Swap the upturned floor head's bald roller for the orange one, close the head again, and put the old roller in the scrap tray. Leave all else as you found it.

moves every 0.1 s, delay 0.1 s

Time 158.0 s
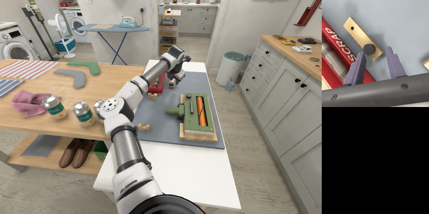C543 R522612428507587549581523447036e464581328

R493503515503467480500
R495502510502480487500
R498501504501492494500
hold
hold
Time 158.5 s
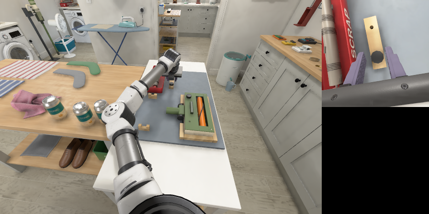C543 R519613433508583555599500486036e464586328

hold
R500509499
R500517499
R500518500500499500500
R500514500
R500507500
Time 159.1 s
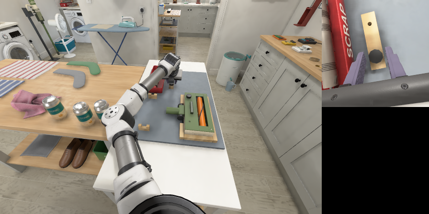C543 R519619433508583555599500487036e464589328

R499502500
hold
R500500500
R500500500500500501464
hold
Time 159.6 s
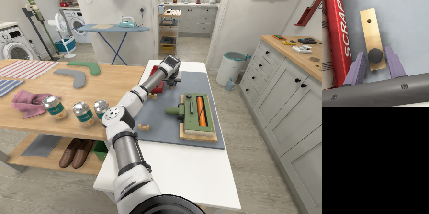C543 R519621433507583555599500487036e463590327

hold
hold
hold
hold
R500498500
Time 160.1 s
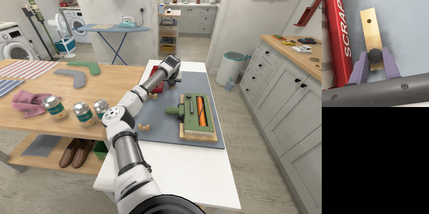C543 R519621433507583556599501487025e464590328

R500492500
R501484500
R501473500e503489502
R501465497
R502465487
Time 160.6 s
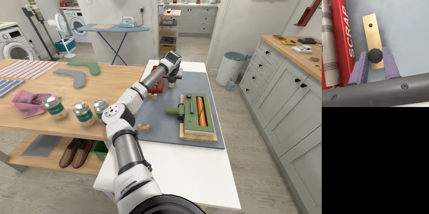C543 R519614433507583556599501487025e464587328

R505471475
R506483462
R508494453
R509501449
R509502449
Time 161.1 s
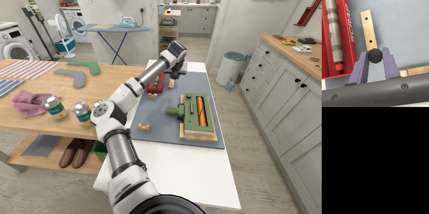C543 R522601417507582556599501487025e456583324

R509502449e483509488
R509502448e487509490
R509502448
R509501449
R509501449
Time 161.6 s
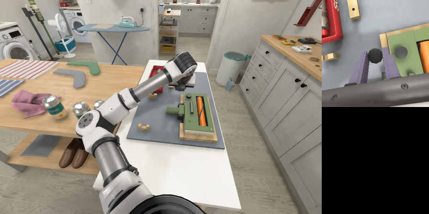C543 R526601389507582556599501487025e447587318

R509501449e491493493
R510501448e488482492
R509502448e489471492
R509504451e492472493
R508506456e495473494
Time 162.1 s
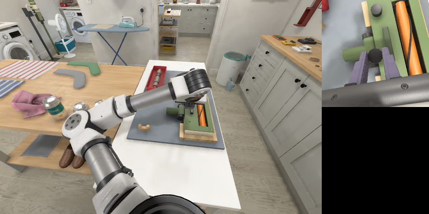C543 R531602361507582556599501487025e441580313

R505512471e496483495
R502515486
R501511495
R501504499
hold
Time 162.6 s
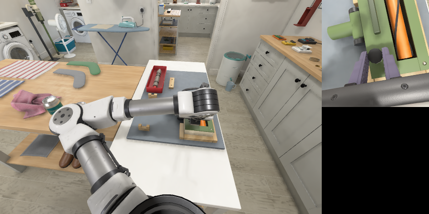C543 R533607348507583556599500487025e439574311

hold
R500504501
R499508501
R499510501
R500509500
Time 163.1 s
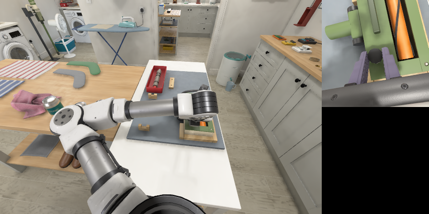C543 R533609348507583556599500487025e439574311

hold
hold
hold
R501500500500500500511
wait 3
R500500500
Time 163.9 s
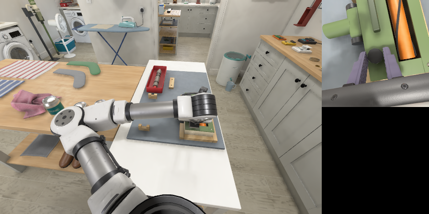C543 R533611348507583556599500487035e439576311

hold
R499499500498494496504
R500498500494483490500
R500497500488471485500e508500507
R500497499482461481500e507492506
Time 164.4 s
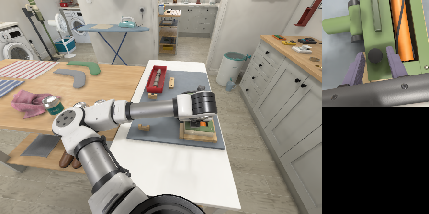C543 R533610348507585553600493499040e440577312

R500498499479454482500e508481506
R500500499478451485500e509483507
R500502499478449489493e510478506
R500503499478448492500e509480505
R500503499482452495500e509479503
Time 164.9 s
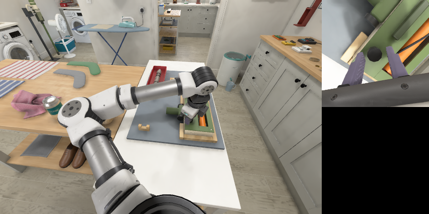C543 R533610348502598520560483578040e445569316

R500503499488461498500e505477499
R500501499493474500500
R500500500497488500500
hold
hold
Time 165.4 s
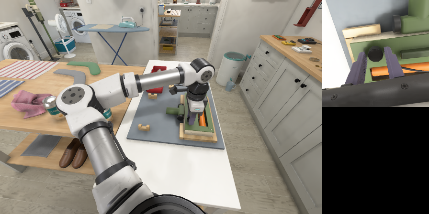C543 R533611347500600500503500600033e448560316

hold
R499501500501508500467
R499503501501518501500
R499502501501534501500
R500501501500550500500
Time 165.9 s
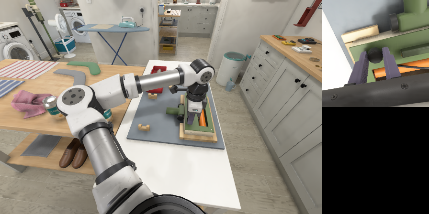C543 R533612347499600501522500598026e448561316

R500501501500557500500
R500501500500558500500
R500501500500558500500e501508502
R500501500500558500500e499498499
R500501500500558500500
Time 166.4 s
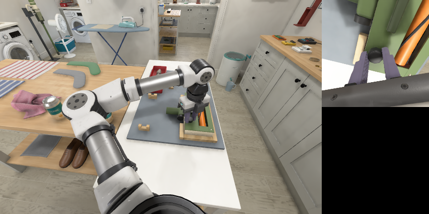C543 R533612347500600501596500528025e448566318

R500501500500558500500
R500501500500558500500e499499499
R500501500500558501500e500494499
R500501500500558501500
R500501501500559501500
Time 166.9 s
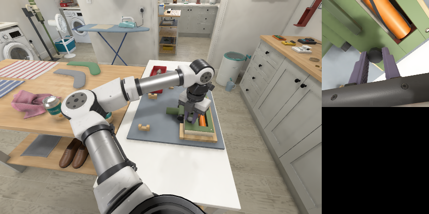C543 R533612347500600501569501428025e448566317

R500501501500559501500e500494499
R500501501500558500500
R500501501500558500500
R500501501500558501500e500503501
R500501501500558500500e501493499
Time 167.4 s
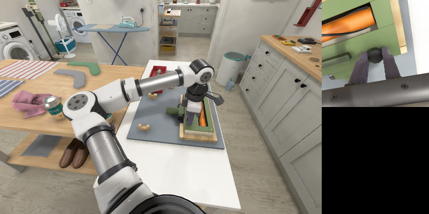C543 R533612347500600501467501406025e448567318

R500501501500558500500
R500501501500558501500
R500501501500558501500e500498500
R500501501500558500500e499492498
R500501501500558501500
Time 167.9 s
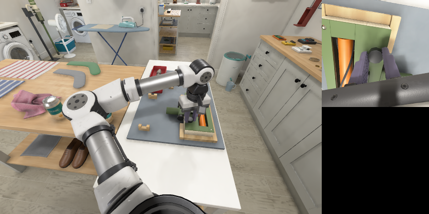C543 R533612347500600501401500486025e448567318

R500501501500558501500
R500501501500558500500
R500501501500558500500
R500501501500553500510
R500501501500527500507
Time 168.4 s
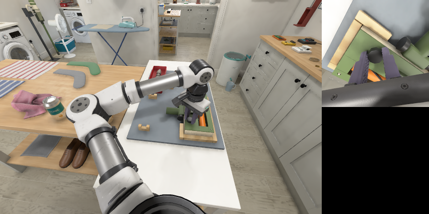C543 R533612347500600500441500581025e448570319

R500501501500495500500
R500501501501467500500
R500501501501449500500
R500500500500441500500
R500499499500440499500
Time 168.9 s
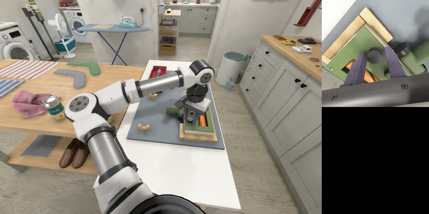C543 R533613348500600501414499551035e448569318

R500499500500441499500
R500500500500441500500
R500500500500440500500
R500500500500440500500
R500500500500441499500
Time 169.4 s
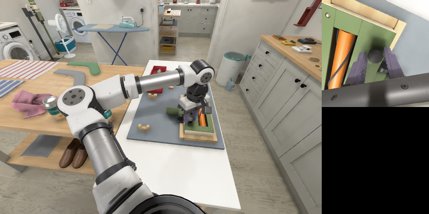C543 R533612347499600501417500445032e448562316

R500500500500441499500
R500500500500441500500
R500500500500440500500
R501500500501440500500
R500500500500441500500e501489496
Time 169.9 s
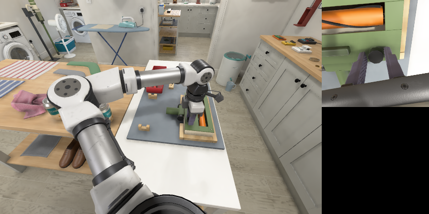C543 R533613348500600500514501401032e448553314

R500500500500441499500e499500499
R500500500500441499500e499500499
R500500500500441500500e499504501
R500500500500440500500e500500500
R500500500500440500500e501498500
